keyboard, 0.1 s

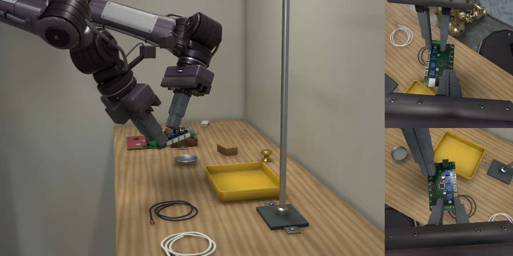R -76 239 909, 46 84 30, 65 -9 -75, 19. L -45 226 979, -32 86 -39, -65 10 75, 0. Camera 375, -1 24 97, 100 3 0

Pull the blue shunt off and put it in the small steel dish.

R> x19 L> a1 r1 l1
